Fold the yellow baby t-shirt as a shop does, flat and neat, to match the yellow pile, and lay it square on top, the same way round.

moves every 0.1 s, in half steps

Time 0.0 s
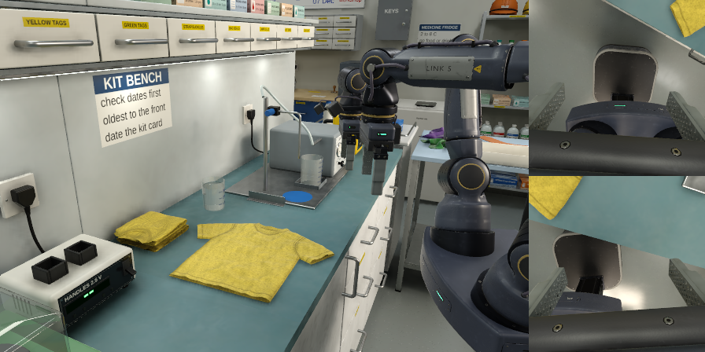C519 R560586531500600500507500600110e635511546 L556571450500600500507500600110e616509399

R502498500 L502498498
R502498498500496500500 L500500496500504500500
R500498496500488500494 L498502494500512500494
R498498492500480500500 L498504490500518500500
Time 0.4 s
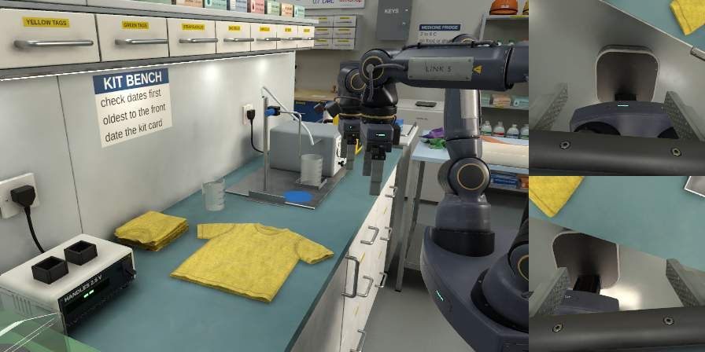C519 R560586531500600500502500600104e635511546 L556572449500600500513500599104e615509399

R496498492500478500496 L497506488500522500496
R496496492500476500500 L497506486500526500500
R496496490500474500495 L495506486500528500496
R496496490500470500500 L495506486500528500500
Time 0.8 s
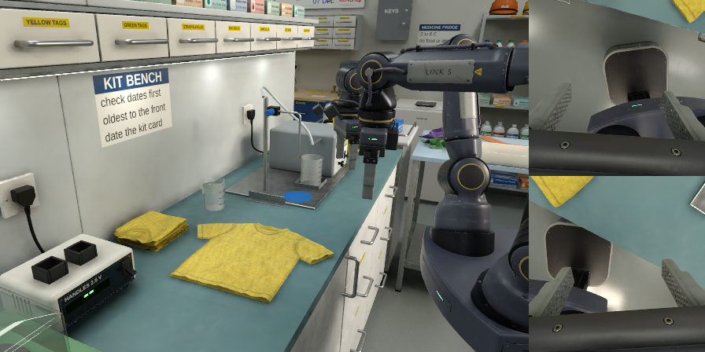C519 R558586529500600500483500599095e634512546 L554573446500600500531500595096e615509398

R496496490500468500496 L493506484500530500495
R494496490500468502500 L493506482500532502500
R495496488500466502494 L493508482500534502494
R495496488500464500500 L493508482500536500500
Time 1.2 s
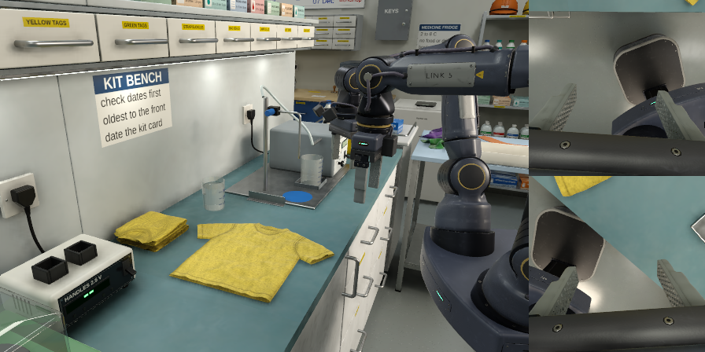C519 R557585527500600500459500591085e632512546 L552575443500600500553500585085e615510397

R495496488500464500495 L493508482500536500495
R495498488500464500500 L491508482500536500500
R495496488500462500495 L493508480500538500495
R495496488500462500500 L493508480500538500500
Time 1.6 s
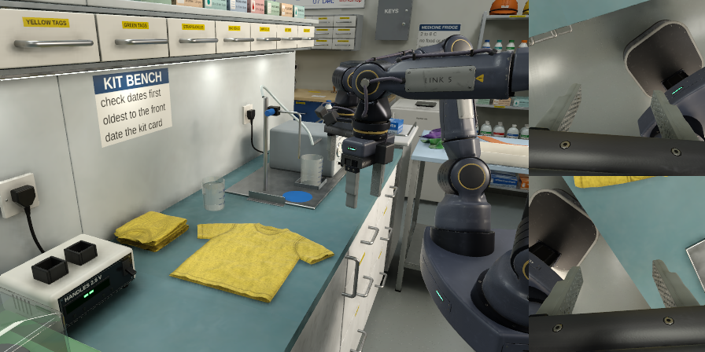C519 R555585525500600500436500577075e630512546 L550577439500600500574500567075e615510396

R495496488500462500494 L493508480500538500494
R495496488500462500500 L491508482500538500500
R495496488500464500496 L491508482500536500496
R495496488500464502500 L493508482500536502500
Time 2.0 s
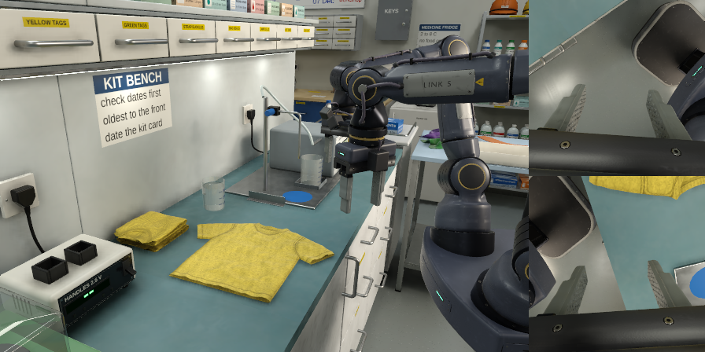C519 R554584522500600500418500557065e627512546 L548579435500600500590500544065e615510395

R495496488500464502495 L493508482500536502495
R495496488500466500500 L493506482500534500500
R494496490500468500496 L493508484500532500496
R496496490500470500500 L493508486500530500500
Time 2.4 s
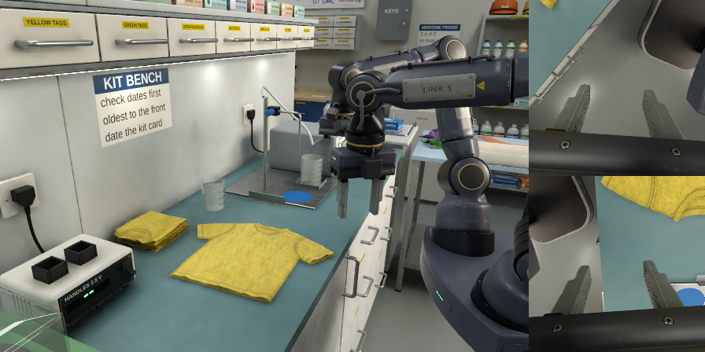C519 R552583520500600500406500534056e625513546 L546581431500600500598500521056e614511394

R496496492500472500497 L495506486500530500497
R496498492500472500500 L495504486500528500500
R496498492500474500497 L495504486500524502497
R498498492500478500500 L497504488500522502500
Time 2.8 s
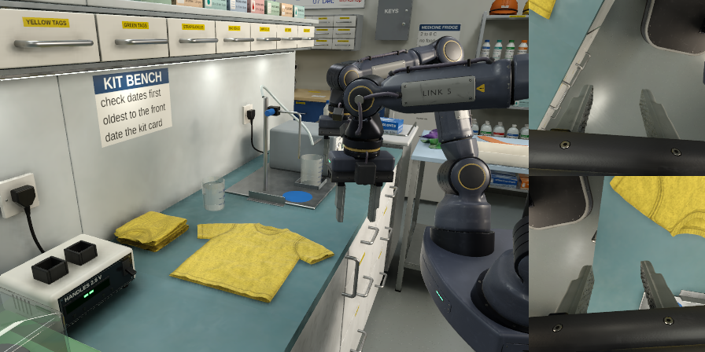C519 R551583518500600500401500515050e623513546 L544582428500600500600500501050e614511394

R498496492500482500500 L498504490500520500500
R498498496500486502500 L498502494500514500500
R500498498
L502500498
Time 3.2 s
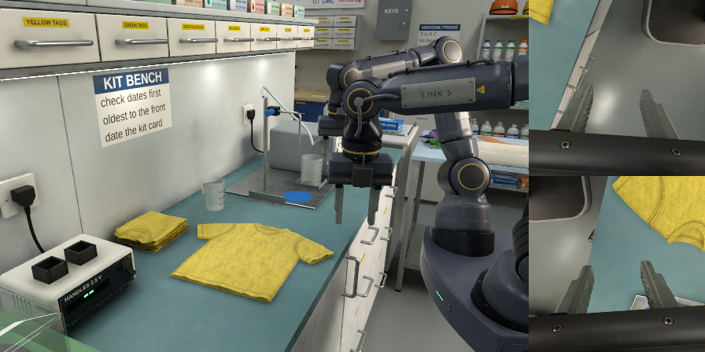C519 R550583517500600500400500507050e623513546 L544583427500600500600500493050e614511393

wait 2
L502498500
hold
R504498500 L504496500
hold
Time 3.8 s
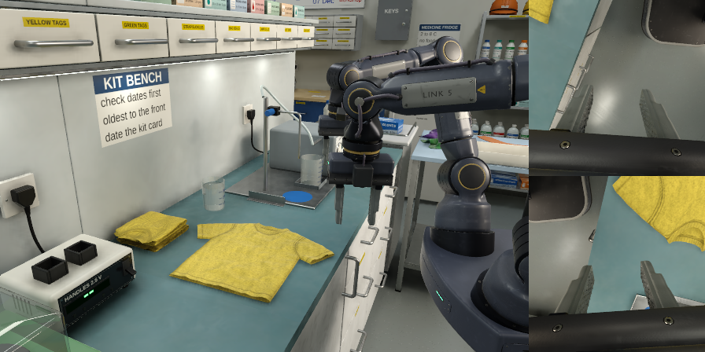C519 R551583517500600500400500507050e623513546 L544583427500600500600500493050e614511393

hold
hold
B501501499
B505507490
L502500500 B513517475
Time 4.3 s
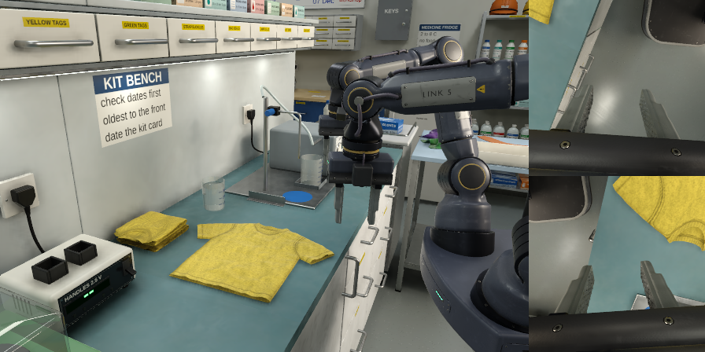C519 R551583518499600500400499508050e623513546 L543582428500600500600500492050e612511393

B522529459
B530538445
B536544436
B539547431
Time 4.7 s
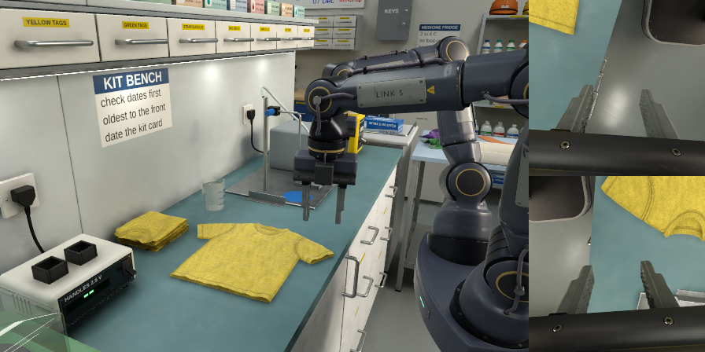C519 R546583518499600500403500523050e622513535 L526583430500600500597500478050e589511386

B540548429
B536545433
B531539442
B524531454
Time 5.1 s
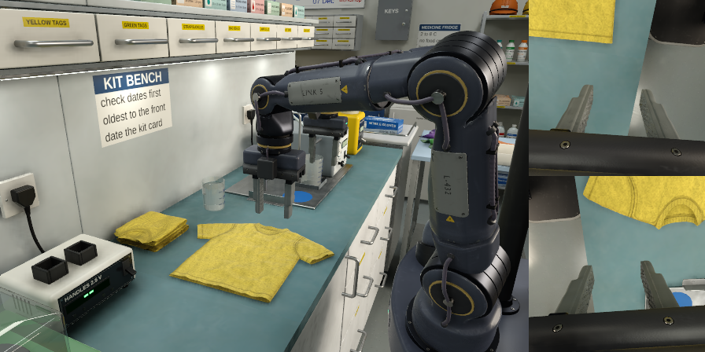C519 R541583519500600500409500541050e619513522 L504583437500600500591500459050e558511382

B516520471
R507500502500500500500 B507509487
hold
hold
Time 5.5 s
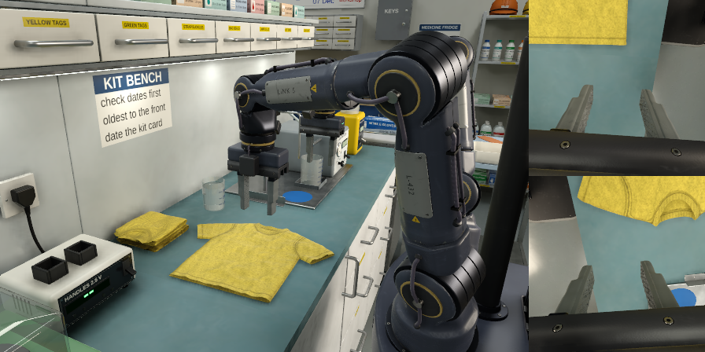C519 R540583520500600500411500546050e618513518 L498583440500600500589500454050e549511382

hold
hold
R482502503 L488504507
R466506506 L477508517
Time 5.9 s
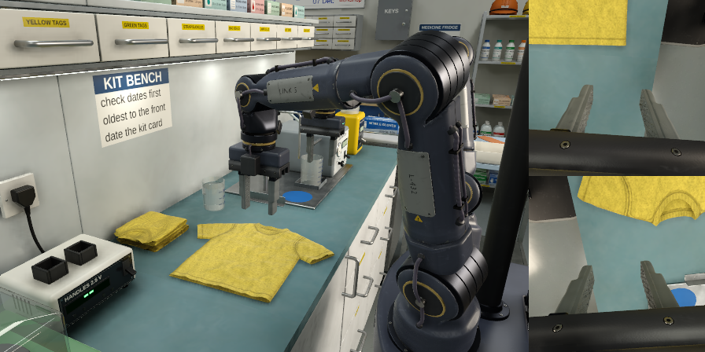C519 R539583520500600500411500546050e616513519 L498583441500600500589500454050e548511382

R454510509500498500500 L467514525500498500500
R450514510 L463516527
R446516510 L462518529500498500500
R442518511501498502497 L460522530500498500497
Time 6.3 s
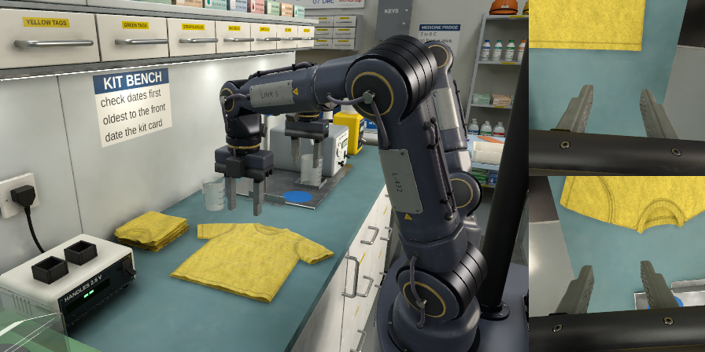C519 R528586523500600500411500545050e605516523 L490586447500600500590500455050e541513390

R439522514501496502497 L458526531
R439526514500496500500 L457528529501498502500
R438530512 L456532531501496502500
R440534512500498500500 L456536531
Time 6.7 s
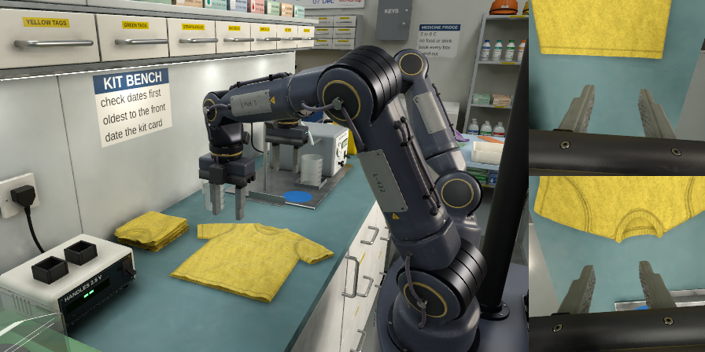C519 R514592526500600500410501543047e592522526 L480593454500600500590500457047e533516398

R443536513501496502500 L459538528500498500500
R445540512 L459540526500498500500
R449542511501498502500 L462542525501496502500
R453544511500498500500 L466544523501496502497
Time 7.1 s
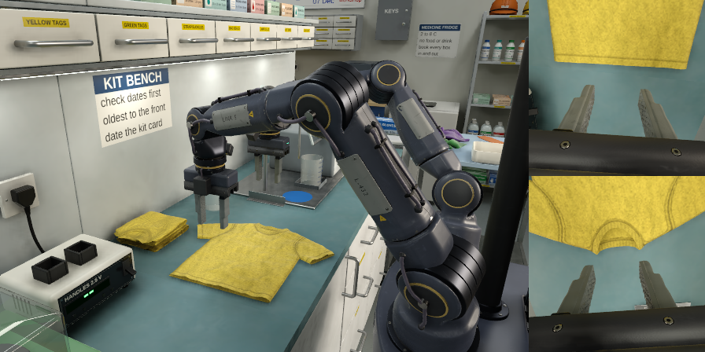C519 R502600529500600500409500541047e580529527 L471602460500600500591500459047e525522406

R457544510500496500497 L467544521
R459548509 L468546518500498500500
R465548509501498502500 L473548514500498500500
R471548509501496502500 L477548513500498500500
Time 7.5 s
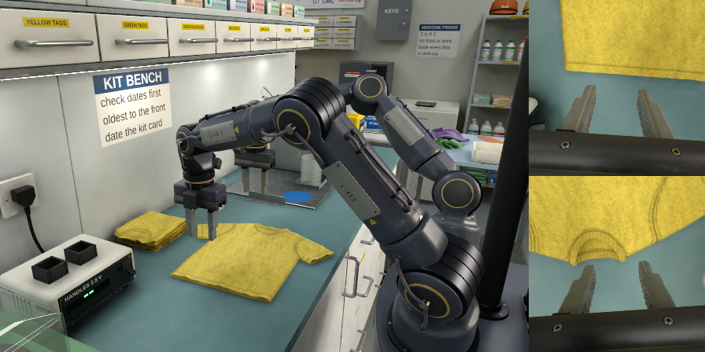C519 R493611531501600500408501539044e570537528 L464612464501600500592499461044e519529412

R476546509 L480546510501498502500
R479546508 L484546508
R482548504 L486546508
R485550506 L488546507
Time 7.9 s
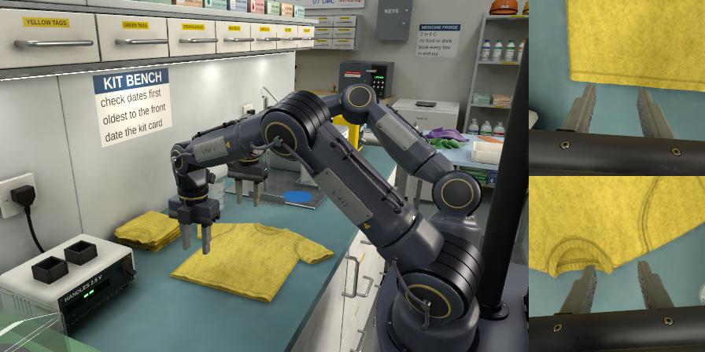C519 R488621533500600500408500538044e565544529 L460622466500600500592500462044e514534416

R488550507 L489546504
R491546505 L491542504
R494540502 L494538502
R496534501 L496532501
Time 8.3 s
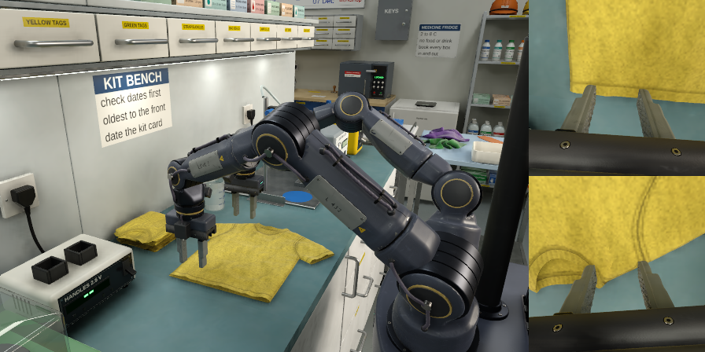C519 R486631534500600500408500538044e561549529 L458631467500600500592500461044e511539419

R498520501 L499518498
R500506500
L502498499
hold
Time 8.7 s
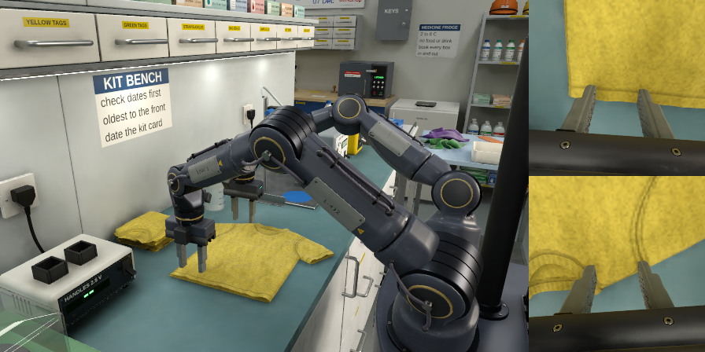C519 R485634534500600500408500538044e560551530 L457634467500600500592500461044e510540419

R502500499 L502500499
R502508499 L502508499
R502518499 L502518499
R504522499 L502522499
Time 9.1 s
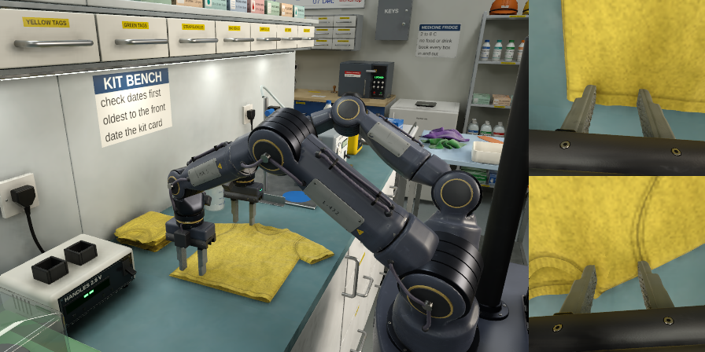C519 R485637534500600500408500538044e560552530 L457637467500600500592500461044e509541420

R502520499 L502520499
R502516499 L502516499
R502512499 L501512497
R502508499 L501508497
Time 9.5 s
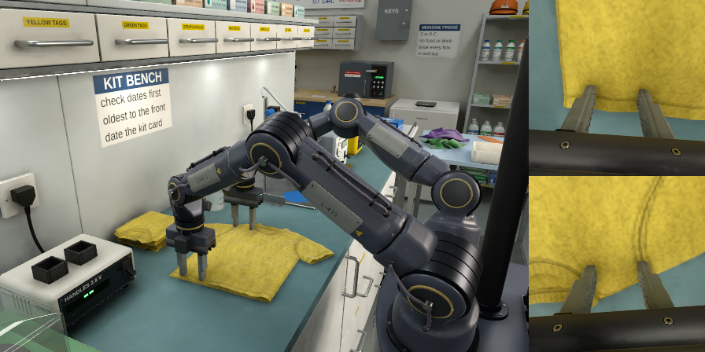C519 R485640534500600500408500538044e559553530 L457640467500600500592500462044e508543420

R502506499 L504506499
hold
hold
R502504499500500500493 L502506499499500498493
hold
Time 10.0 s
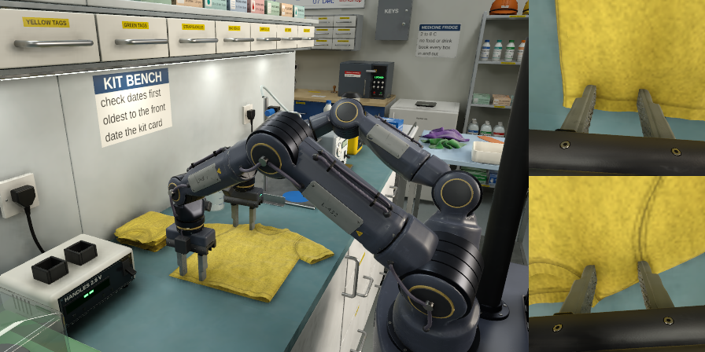C519 R485640534500600500408500538044e559553530 L457640467500600500592500462044e508543420

R502504499502500499493
hold
hold
L504506499500500500500
